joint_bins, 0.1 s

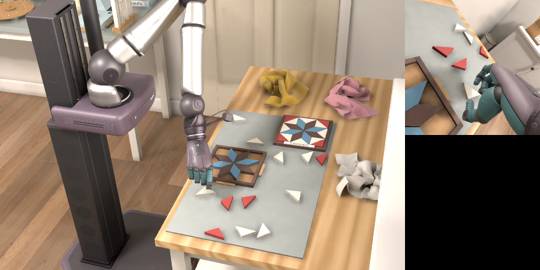R joints -39 58 -52 129 134 9 -60, 415 -131 38, 0 0 -100, 45 -89 0, 22, tips 16 21 106, 17 72 108, 6 43 74, -10 40 66, -22 40 59. Torso joints 685. Base. Camera 891 -1338 1123, -30 76 -57, 94 32 -7

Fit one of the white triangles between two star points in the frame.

128 128 127 128 126 129 130 57 128 128 128 128 128 128 128 128 128 128 128 128 128 128 128 128 128 128 128
